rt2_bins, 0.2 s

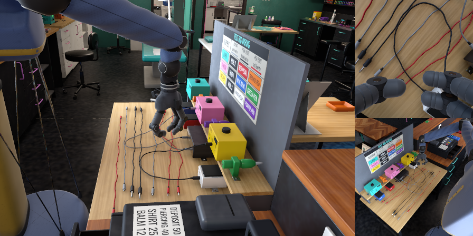R 604 -575 986, 1 0 -100, 91 41 1, 21, tips 0 -22 159, 15 21 160, -15 21 160. Base. Camera 304 -1469 1501, 32 85 -43, 94 -33 5

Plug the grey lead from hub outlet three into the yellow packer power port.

0 116 112 127 128 128 99 220 128 128 128 128 128 128 128 128 128 128 128 128
